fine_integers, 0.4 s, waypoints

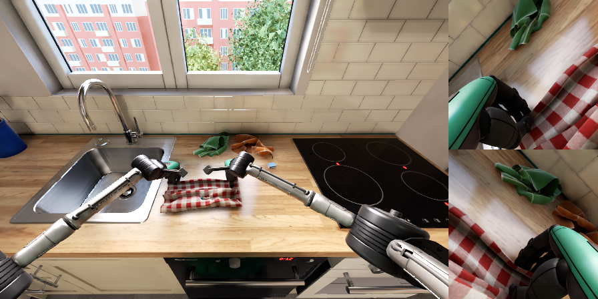R 553 -24 165, 2 0 -100, 99 14 2, 25, tips 13 20 124, 21 59 126, 4 61 125, -12 60 122, -28 64 109. L 543 201 164, 2 1 -100, -99 14 -2, 0, tips 17 -45 120, 21 -58 125, 5 -55 123, -12 -56 122, -28 -58 109. Base. Head 0 39. Camera 88 0 713, 77 0 -64, 0 -100 0
55297,-2353,16491,20532,23605,183,2487,1329,1985,12411,2092,5877,12551,447,6068,12536,-1213,6048,12192,-2804,6449,10945,54303,20109,16362,-20531,23520,-144,0,1681,-4500,12021,2058,-5848,12451,454,-5549,12347,-1212,-5592,12191,-2777,-5806,10922,0,0,0,6,6797

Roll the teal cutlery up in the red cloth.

54992,-2448,16068,20539,23569,196,888,1531,2860,12423,2093,5045,12563,447,5256,12543,-1214,5075,12198,-2762,5475,10949,53764,20225,15737,-20577,23591,61,0,1723,-5471,11666,2046,-4598,12071,454,-5256,12296,-1212,-5232,12191,-2780,-5524,10923,-4,-1,0,31,6812
